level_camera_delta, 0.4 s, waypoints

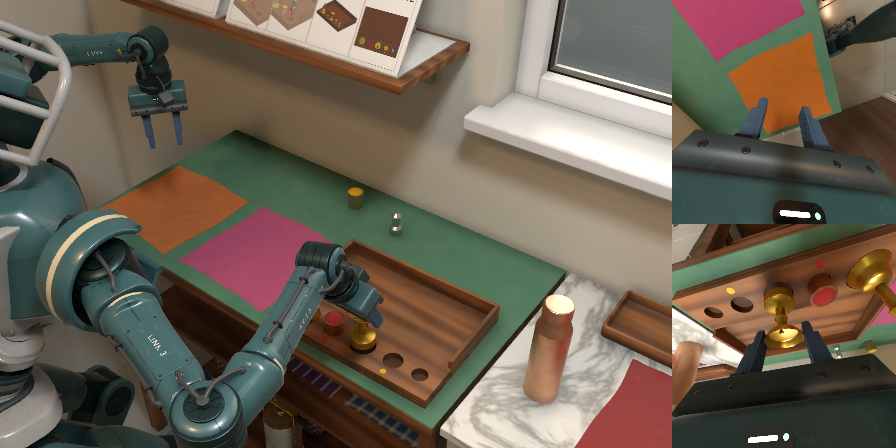R 31 884 921, 32 87 39, -78 0 63, 49. L -367 773 1328, 0 100 0, -97 0 -22, 44. Base. Camera 983, -1 60 80, 100 2 0

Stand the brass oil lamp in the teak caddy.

R500509502501499500489 L500500500 B500500500
